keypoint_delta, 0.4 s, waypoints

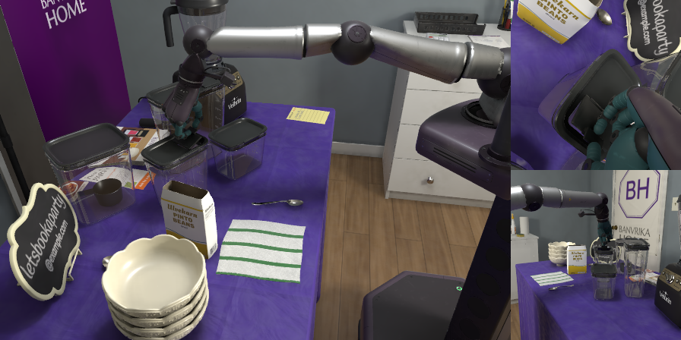R -175 554 999, 8 90 42, -62 38 -69, 5, tips 17 32 107, 18 59 109, 7 46 63, -10 44 56, -22 42 50. Camera 745, -1 56 83, 100 2 0

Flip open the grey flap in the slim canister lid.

R500500500503498503496502496t500496501i500504500m500500500r500500500l501499501
